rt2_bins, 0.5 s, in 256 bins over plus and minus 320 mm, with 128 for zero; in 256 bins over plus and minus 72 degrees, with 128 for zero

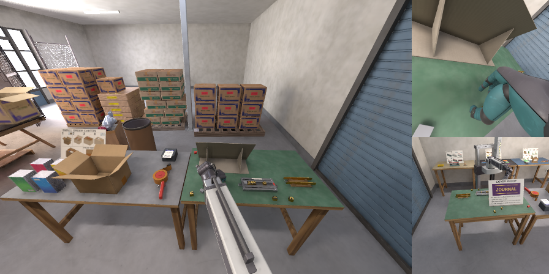R 623 -93 73, 1 -1 -100, 43 -90 1, 20, tips 15 21 122, 15 75 123, 6 36 87, -9 31 78, -18 32 70. Base. Camera 41 146 786, 83 -23 -51, -27 -96 0

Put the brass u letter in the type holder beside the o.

0 128 180 126 128 128 83 200 128 128 128 128 128 128 128 128 128 128 128 128 128 128 128 128 128 128
